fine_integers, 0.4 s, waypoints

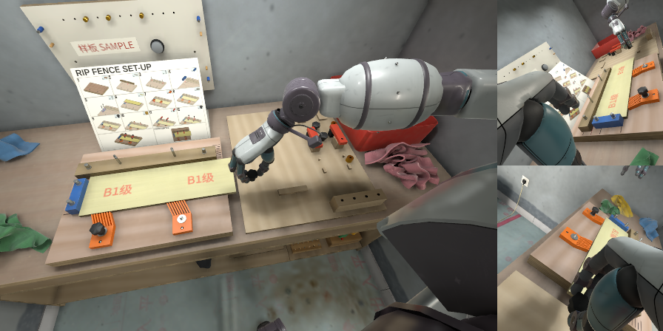R 457 -209 126, 0 0 -100, 21 98 0, 23, tips 21 35 153, 34 79 155, 8 79 154. L 636 511 241, 9 -33 -94, -22 91 -34, 119, tips 21 14 152, 30 -130 154, 6 -130 154. Base. Head -27 54. Camera 144 -34 654, 53 -27 -81, -46 -89 0
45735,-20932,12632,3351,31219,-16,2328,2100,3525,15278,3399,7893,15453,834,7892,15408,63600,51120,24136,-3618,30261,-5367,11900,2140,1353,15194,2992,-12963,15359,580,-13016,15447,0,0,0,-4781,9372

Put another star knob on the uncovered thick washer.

45470,-4968,12913,-442,31365,165,833,2235,4752,14903,3256,7226,15229,900,7381,15211,63585,51132,24101,-3618,30259,-5387,11900,2137,1351,15194,2994,-12958,15361,580,-13010,15449,7,13,-2,-4770,9374
